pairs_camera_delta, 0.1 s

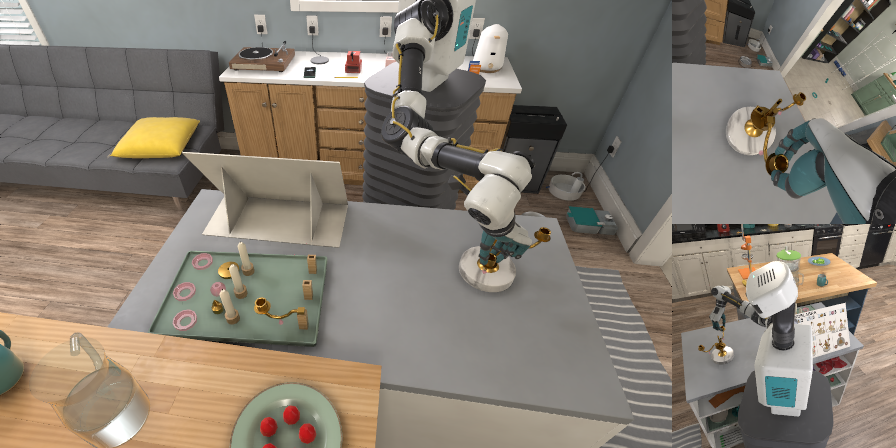R 345 73 851, -7 76 64, 88 -26 40, 19, tips 15 28 124, 24 63 126, 6 62 125, -10 43 56, -22 42 51. Base. Camera 798, -3 -74 -68

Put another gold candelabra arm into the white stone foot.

position x=+0 y=+5 z=+3 rotation rx=+0.9 ry=+0.6 rz=-0.7 grip=-15 thumb thumb_x=+3 thumb_y=+17 thumb_z=-5 index index_x=-2 index_y=-10 index_z=-3 middle middle_x=+0 middle_y=-6 middle_z=-2 ring ring_x=+0 ring_y=+0 ring_z=+0 little little_x=+1 little_y=-1 little_z=+0 | base forward=+0 left=+0 turn_left=+0.0
